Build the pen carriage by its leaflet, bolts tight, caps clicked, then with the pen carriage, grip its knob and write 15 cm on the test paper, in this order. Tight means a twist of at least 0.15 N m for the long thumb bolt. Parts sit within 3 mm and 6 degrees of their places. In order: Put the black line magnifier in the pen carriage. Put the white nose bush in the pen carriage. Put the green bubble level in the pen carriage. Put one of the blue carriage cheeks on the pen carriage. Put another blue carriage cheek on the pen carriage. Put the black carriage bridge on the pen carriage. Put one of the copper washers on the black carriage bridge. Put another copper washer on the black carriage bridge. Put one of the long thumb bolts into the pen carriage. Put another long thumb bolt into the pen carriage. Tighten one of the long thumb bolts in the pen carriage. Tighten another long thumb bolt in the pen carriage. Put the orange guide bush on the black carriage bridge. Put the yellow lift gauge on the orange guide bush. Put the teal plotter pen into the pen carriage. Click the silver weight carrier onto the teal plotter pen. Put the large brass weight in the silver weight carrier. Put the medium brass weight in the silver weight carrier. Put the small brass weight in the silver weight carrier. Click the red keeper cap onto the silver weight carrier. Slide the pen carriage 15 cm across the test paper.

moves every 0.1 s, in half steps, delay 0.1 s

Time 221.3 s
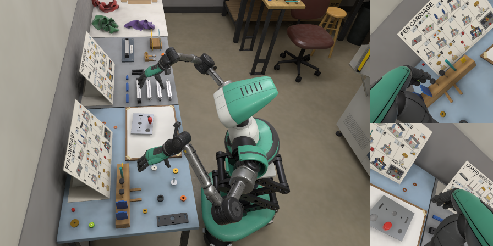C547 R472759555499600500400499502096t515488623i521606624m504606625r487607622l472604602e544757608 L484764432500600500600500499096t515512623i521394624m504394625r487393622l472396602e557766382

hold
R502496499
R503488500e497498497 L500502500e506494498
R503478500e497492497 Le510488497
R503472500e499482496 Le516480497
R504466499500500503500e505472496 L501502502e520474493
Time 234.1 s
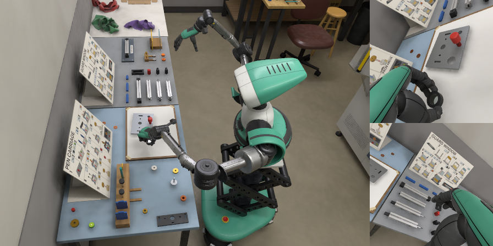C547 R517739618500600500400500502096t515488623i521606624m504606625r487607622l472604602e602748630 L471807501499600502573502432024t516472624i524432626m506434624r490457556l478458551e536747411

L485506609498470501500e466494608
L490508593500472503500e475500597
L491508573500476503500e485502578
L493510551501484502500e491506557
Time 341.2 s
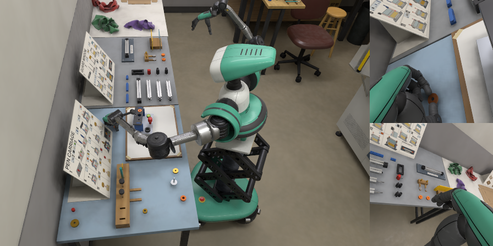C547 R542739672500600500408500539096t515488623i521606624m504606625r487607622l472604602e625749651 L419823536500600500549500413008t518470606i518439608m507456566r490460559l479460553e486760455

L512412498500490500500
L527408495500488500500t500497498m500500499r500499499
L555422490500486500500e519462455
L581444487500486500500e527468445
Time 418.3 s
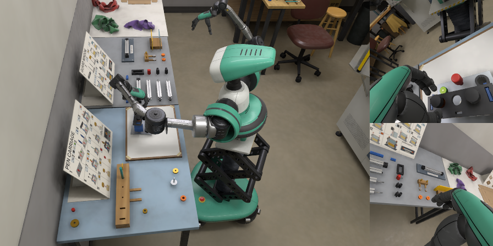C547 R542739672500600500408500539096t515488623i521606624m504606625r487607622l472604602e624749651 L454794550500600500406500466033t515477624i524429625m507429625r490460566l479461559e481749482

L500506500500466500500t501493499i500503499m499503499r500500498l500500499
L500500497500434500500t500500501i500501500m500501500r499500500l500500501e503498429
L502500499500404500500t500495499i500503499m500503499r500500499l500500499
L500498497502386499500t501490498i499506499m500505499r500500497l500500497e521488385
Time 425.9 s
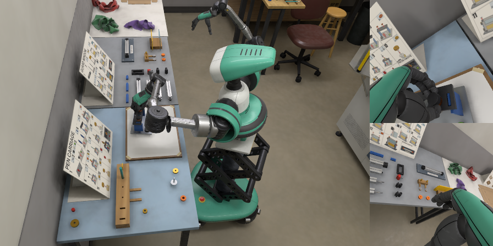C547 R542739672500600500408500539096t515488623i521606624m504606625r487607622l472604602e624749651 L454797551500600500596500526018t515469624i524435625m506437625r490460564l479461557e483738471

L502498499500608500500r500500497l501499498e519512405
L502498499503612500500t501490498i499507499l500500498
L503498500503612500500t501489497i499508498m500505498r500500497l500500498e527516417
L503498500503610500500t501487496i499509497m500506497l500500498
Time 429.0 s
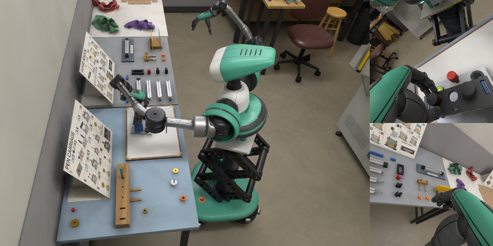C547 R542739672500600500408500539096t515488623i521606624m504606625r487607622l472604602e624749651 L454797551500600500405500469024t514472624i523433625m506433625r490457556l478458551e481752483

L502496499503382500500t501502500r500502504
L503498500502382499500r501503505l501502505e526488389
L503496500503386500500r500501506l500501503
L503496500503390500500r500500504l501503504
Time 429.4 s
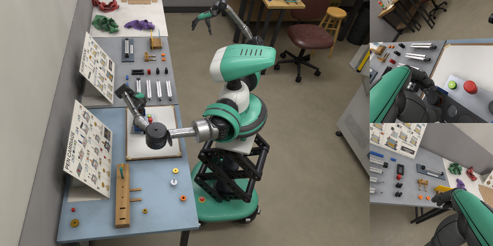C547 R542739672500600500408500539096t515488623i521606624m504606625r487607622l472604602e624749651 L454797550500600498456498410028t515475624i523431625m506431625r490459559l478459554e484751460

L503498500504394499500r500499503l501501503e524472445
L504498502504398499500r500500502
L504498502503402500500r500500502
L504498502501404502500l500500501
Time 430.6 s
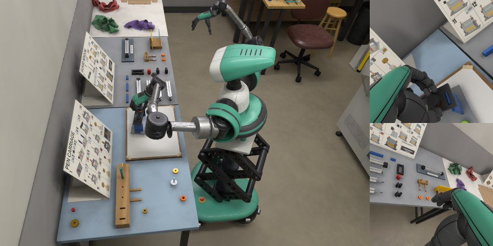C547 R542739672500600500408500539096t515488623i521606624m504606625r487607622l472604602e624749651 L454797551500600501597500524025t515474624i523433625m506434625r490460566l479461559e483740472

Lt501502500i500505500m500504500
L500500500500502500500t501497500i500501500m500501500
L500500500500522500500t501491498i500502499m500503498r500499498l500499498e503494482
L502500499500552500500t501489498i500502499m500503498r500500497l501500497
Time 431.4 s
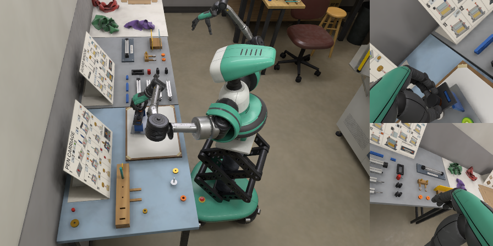C547 R542739672500600500408500539096t515488623i521606624m504606625r487607622l472604602e624749651 L454797551501600499597499478019t516471624i524437624m507437625r490460562l479461556e486741458

L500498500503610500500t499488497i499505499m499506498r500500497l500500498
L499498498503606500500l500499498
L499498498503600500500t499487496i499507498m500508497r500499497l500499498
L497498500503596500500l500499498
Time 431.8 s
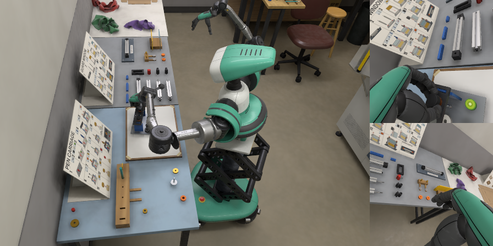C547 R542739672500600500408500539096t515488623i521606624m504606625r487607622l472604602e624749651 L455797550500600499556499417018t516470624i523437625m506437625r490460559l479460553e489745448

L497498500503596500500
L497498500503598500500r499499499l500499499e482540534
L497498500500604500500
L497498500500610500500
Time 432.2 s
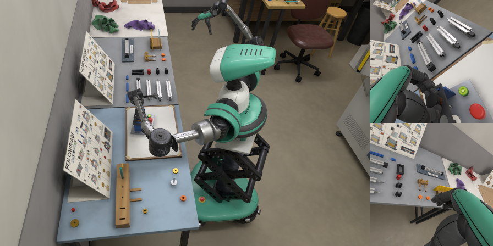C547 R542739672500600500408500539096t515488623i521606624m504606625r487607622l472604602e624749651 L455797550500600499501499400018t516470624i523437625m507437625r490459557l478459551e488749451

L497498500500614500500t498487496r500498499
L498498501502614499500e476506607
L500500500500614497500
L500500500500614500500e490484621
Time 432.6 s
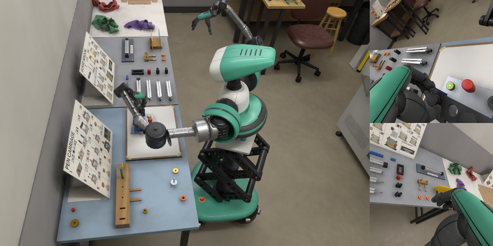C547 R542739672500600500408500539096t515488623i521606624m504606625r487607622l472604602e624749651 L454797550500600500425500434018t516470624i523437625m507437625r490457556l478459551e482754473

L500498500500600500500
L501498502498578501500
L501498502497546500500
L500498500497520500500
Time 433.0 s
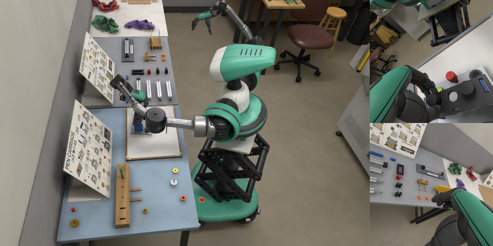C547 R542739672500600500408500539096t515488623i521606624m504606625r487607622l472604602e624749651 L454797550500600501400500490018t515470624i523437625m507437625r490457556l478459551e482752489

hold
hold
Lt499492498i500504499m499505498
L501498502500498500500t500499500i500501500m500501500
L501500502500490500500t500501500i500499500m500499500
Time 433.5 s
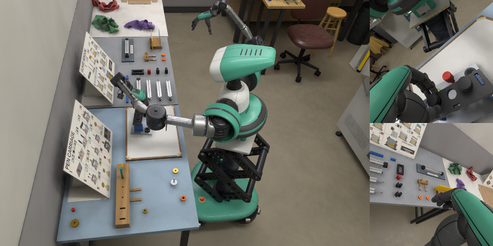C547 R542739672500600500408500539096t515488623i521606624m504606625r487607622l472604602e624749651 L454797550500600500400500494018t515470624i523437625m507437625r490457556l478459551e482752490

L500500500500476500500t500501500i500498500m501498500
L500500500500442500500t500501500i500498500m500498500e495502441
L500500500501408502500t500502500i500497500m500497500
L500498497503390500500t500502500e504502378
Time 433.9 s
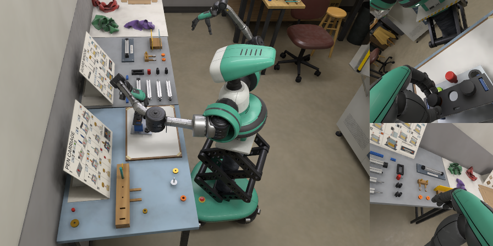C547 R542739672500600500408500539096t515488623i521606624m504606625r487607622l472604602e624749651 L454797551500600499403500476022t515472624i524435625m507435625r490457556l478459551e481752485

L500498497503384500500
L500496497502384499500t500501500i500499500m500498500r500501502l501502502
L503498500503384497500t500501500i500499500r500502506l501502505e528484397
L503496500504388499500i500498500r500502504l501502505
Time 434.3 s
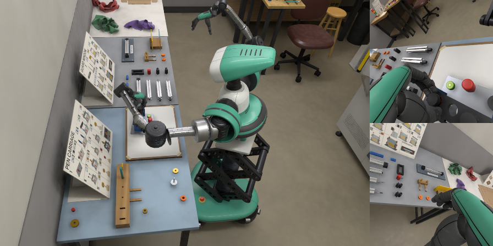C547 R542739672500600500408500539096t515488623i521606624m504606625r487607622l472604602e624749651 L454797550500600498448498415026t515474624i524433625m507432625r490457556l478459551e483752463

L503498500503392500500t500501500r500503504
L503498500503398500500r500502504l500500502
L503498500503402500500l500500502
L503500500500402500500
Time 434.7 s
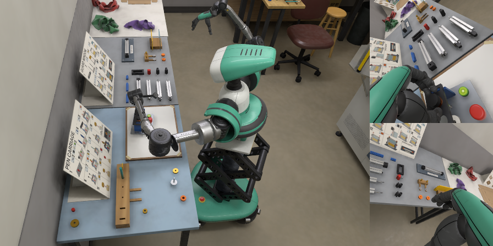C547 R542739672500600500408500539096t515488623i521606624m504606625r487607622l472604602e625749651 L454797550501600499521499402029t515475624i524431625m507431625r490461562l479461557e489747449

L503500500500402500500r500499502l500500502
L501500502498400501500
L498498501498392501500
L498500501498386501500
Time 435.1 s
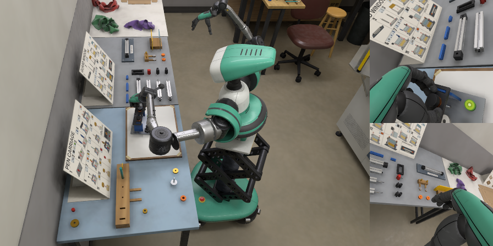C547 R542739672500600500408500539096t515488623i521606624m504606625r487607622l472604602e625749651 L455797550501600500578500437029t515475624i524431625m507431625r490460565l478461559e488744450

L498500501498384501500
L500500500497390500500t500498500i500502500m500503500e479480602
L500500500497410500500t500496500i500503500m500505500
L500498500497438500500
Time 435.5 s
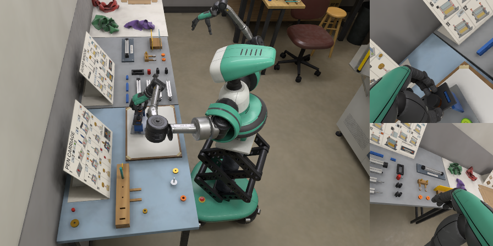C547 R542739672500600500408500539096t515488623i521606624m504606625r487607622l472604602e625749651 L454797551500600501600499510028t515475624i524431625m507432625r490460566l478461559e483742467

L502500499497466500500t500497500i500503500m500505500
L502500499497490500500t500497501i500503501m499500500
L502500499499512498500t500502500i500503500
L502500499500536500500t500499500i500499500m500502499e504496471
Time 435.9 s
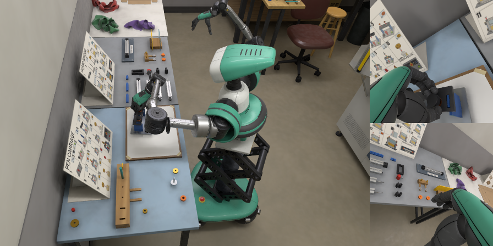C547 R542739672500600500408500539096t515488623i521606624m504606625r487607622l472604602e624749651 L454797551500600500593500538021t515471624i524435625m507436626r490460566l478461559e482741475

L502500499500568500500t500494498i500502499m500505498r500500499
L502500499500596500500t501487497i499505499m500508498r500500497l501500497e516504413
L502498499500610500500t501486496i499506498m500508497
L502498499503614500500m500508497r500500497e527512409
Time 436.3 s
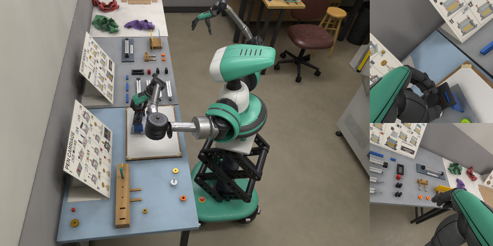C547 R542739672500600500408500539096t515488623i521606624m504606625r487607622l472604602e624749651 L454797551501600499600499497019t516470624i524436625m506436625r490460565l479461559e484741464

L503498500503612500500t500486496i499505498r500500497l501499498
L500496500503608500500t500487496l501499498
L500496500503602500500r500500497l500500498
L498496501503596500500l500500498
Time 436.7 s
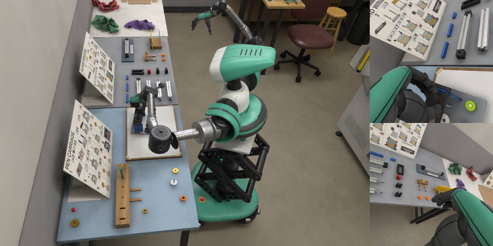C547 R542739672500600500408500539096t515488623i521606624m504606625r487607622l472604602e624749651 L454797550500600499569499428018t516469624i523437625m506437625r490460561l479460555e489744450

L498496501503594500500t499487496r500499497l500500498
L498498501503596500500
L497498500500600500500l500499498e479522544
L498498501500606500500
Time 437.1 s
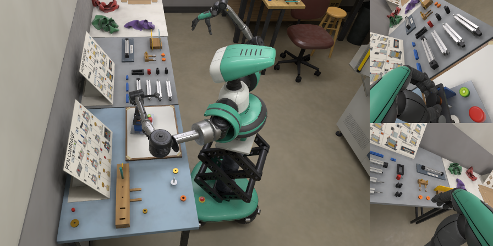C547 R542739672500600500408500539096t515488623i521606624m504606625r487607622l472604602e624749651 L455797550500600500501500400018t516469624i523437625m506437625r491459558l479460553e487750452

L498498501500612500500r499499499
L498498501502614499500e473512601
L498498501499614498500
L501498502497614500500t498487496r500499499l500499499
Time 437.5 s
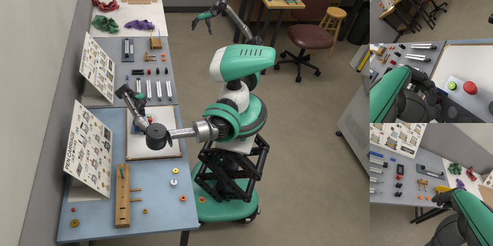C547 R542739672500600500408500539096t515488623i521606624m504606625r487607622l472604602e624749651 L454797550499600500439500421017t517469624i523436625m506437625r490459557l479459551e483753465

L501498502497608500500
L501498502497588500500e502490595
L503498500497562500500
L503498500497532500500
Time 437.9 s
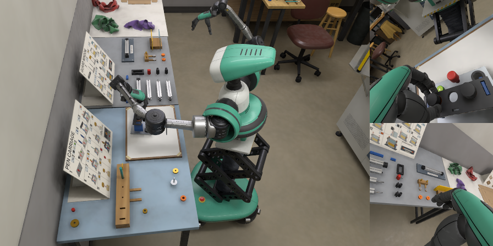C547 R542739672500600500408500539096t515488623i521606624m504606625r487607622l472604602e624749651 L454797551500600501402500480017t517469624i523436625m506437625r490458556l478458551e481753486

L503498500497512500500
hold
Lt497489496i500504499r500499500
Lt497490497m500506498
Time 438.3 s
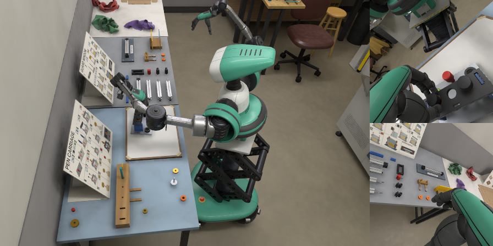C547 R542739672500600500408500539096t515488623i521606624m504606625r487607622l472604602e624749651 L454797551500600500400500495018t516469624i523437624m506437625r490458556l478458551e482752490

Lt499495499i500501500m500503499
L500498500500498500500t501500500i499499500m500499500r500501500
L500498500500492500500t501501500i499498500
L500500500500482500500t500501500i500498500m500498500
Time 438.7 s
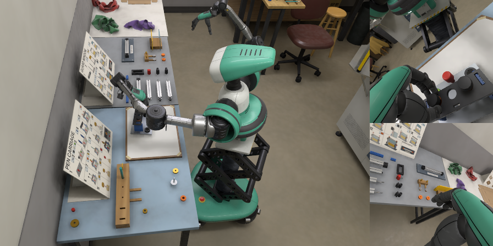C547 R542739672500600500408500539096t515488623i521606624m504606625r487607622l472604602e624749651 L454797551500600500400500494019t516471624i524436625m506436625r490457556l478458550e482752490

L502500499500452500500t500502500i500498500m500498500
L502500499500414500500t500502500i500497500m500497500e496504409
L500498497500390500500i500499500
L500498497503384500500e512496377
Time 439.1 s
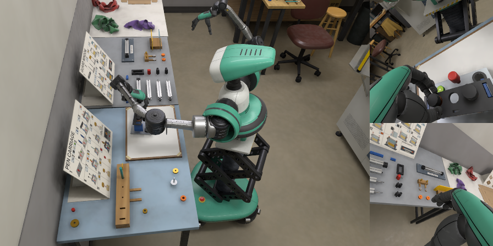C547 R542740672500600500408500539096t515488623i521606624m504606625r487607622l472604602e624749651 L454797551500600499411499454025t516473624i523433625m506433625r490458556l478458550e481753475

L500496497503384500500t499501500i500500501m500498500r500501504l501502502
L502496499503384500500t499502500i500499500r500501503l500502505
L502498499503386500500r500501507l500501504e529482410
L502498499503390500500i500499500l500501506
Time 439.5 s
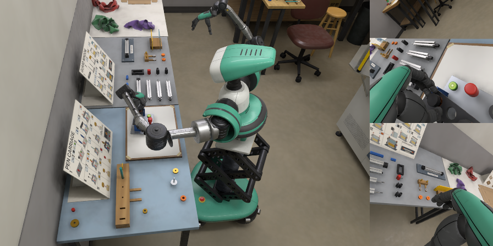C547 R542739672500600500408500539096t515488623i521606624m504606625r487607622l472604602e624749651 L454797550500600499462499408027t516474624i523433625m506431625r490459559l479460553e485752459

L503498500503396500500
L503498500503400500500r500500502l501501504e517468470
L503498500503404500500r500500502
L501498502500402500500e496488511
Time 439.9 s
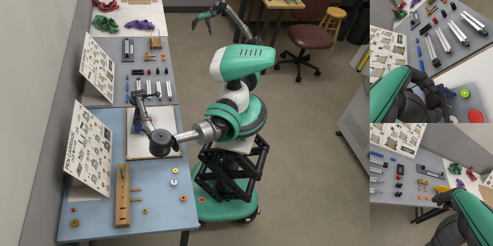C547 R542739672500600500408500539096t515488623i521606624m504606625r487607622l472604602e624749651 L454797550500600499534499406029t515475624i523431625m506431625r490459564l478461559e489746448

L501500502500400500500
L498500501498394501500r500500501
L498498501498388501500
L498498501498384501500e472484594
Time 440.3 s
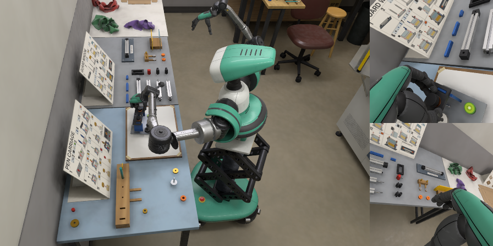C547 R542739672500600500408500539096t515488623i521606624m504606625r487607622l472604602e624749651 L455797550501600500586499449029t515475624i523431625m506431625r490460566l479461560e487744453

L498500501497386500500t500498500i500502500m500502500e477478603
L498498501497406500500t500495500i500504500m500505500
L500498500496432501500i500504500m500505500e492490567
L500500497497460500500t499496500i500505500m500505500
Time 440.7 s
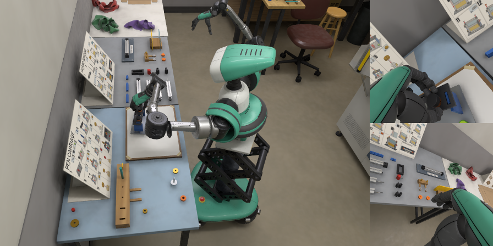C547 R542739672500600500408500539096t515488623i521606624m504606625r487607622l472604602e624749651 L454797551500600501598499521025t516474624i523433625m506433625r490460566l479461560e483741470

Lt499496500m500501500
L502500499499508498500t500496499i500501500m500503499r500500499
L502500499498530501500t501490497i499503499m500505498r500500497l500500498
L502500499500562500500i499504498l501500497e507498444
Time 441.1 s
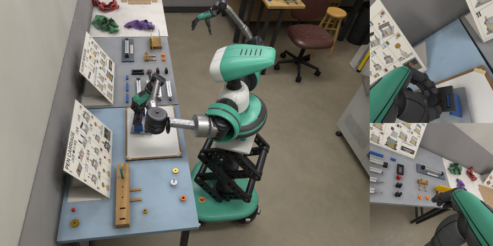C547 R542739672500600500408500539096t515488623i521606624m504606625r487607622l472604602e624749651 L454797551500600500593500536020t515471625i524436626m506435626r490460566l479461560e482741475

L502500499500592500500t500489497i499506498m500507498r500500497
L502498499500610500500t500489497i500507498r500500497l501499497
L502498499501614502500t500487496i499507498m499508497e526514407
L502498499503612500500t501486496i499508498r500500497l500500498
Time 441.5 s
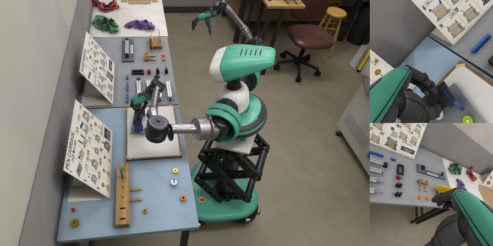C547 R542739672500600500408500539096t515488623i521606624m504606625r487607622l472604602e624749651 L454797550500600499596499472018t516469624i524437625m507436626r490460562l480461556e486743456

L502498499503610500500t501485496r500500497l500500498
L500498500503604500500m500508497l500500498
L500498500503598500500t500486496r499499497l500499498
L498498501503596500500
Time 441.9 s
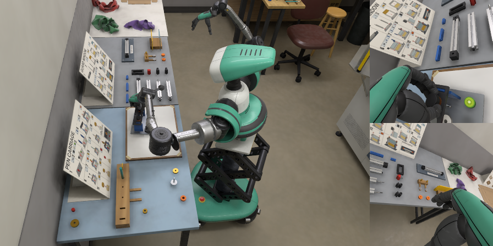C547 R542739672500600500408500539096t515488623i521606624m504606625r487607622l472604602e624749651 L454797550500600499552499414017t516469624i524437625m506437625r491460559l479461553e489746448

L498498501501596502500e490516519
L498498501501598502500r500499499l500499499
L498500501500604500500
L498500501500610500500
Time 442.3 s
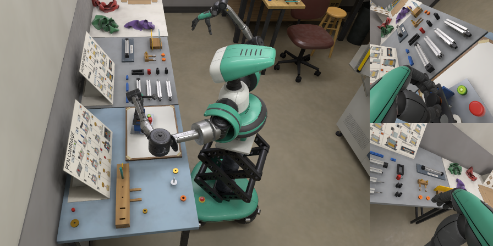C547 R542739672500600500408500539096t515488623i521606624m504606625r487607622l472604602e624749651 L454797550500600499496499400017t516469624i524437625m506437625r490459557l478460552e487749452

L498500501500614500500r500499499l500499499e472514597
L498500501500616500500
L501500502498616501500
L501500502497610500500e494494620
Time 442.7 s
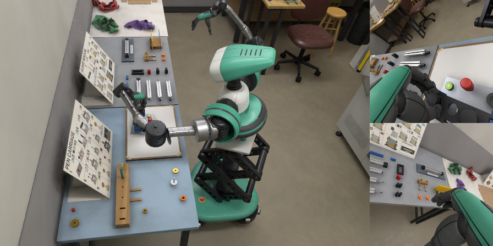C547 R542739672500600500408500539096t515488623i521606624m504606625r487607622l472604602e624749651 L454797550500600501427500431017t516469624i524437625m506437625r490458556l478458551e482753469

L501500502497592500500
L501498502497568500500
L503498500498538501500
hold
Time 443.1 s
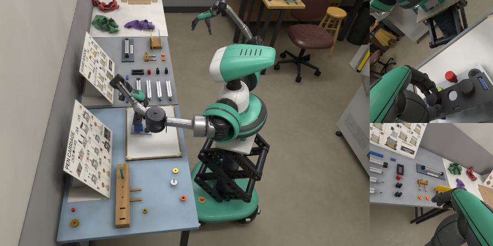C547 R542739672500600500408500539096t515488623i521606624m504606625r487607622l472604602e624749651 L454797551501600501400501492017t517469624i524437625m506437625r490458556l478458551e482752490

hold
Lt498486496
Lt499493498i499503499m500503499
L500500500498496501500t501500500i500499500m500499500
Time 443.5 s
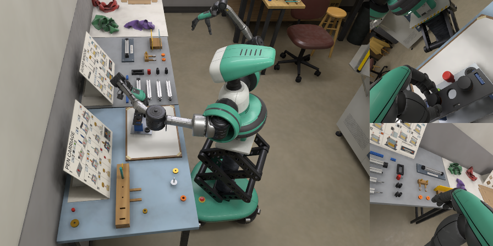C547 R542739672500600500408500539096t515488623i521606624m504606625r487607622l472604602e624749651 L454797551500600501400500494017t517469624i524437625m506437625r490458556l478458551e482752490

L500500500498490501500t500501500
L500500500500478500500t500501500i500498500m500498500
L502500499500444500500t500502500i500498500m500498500e496502440
L500500497500408500500t500503500i500497500m500497500
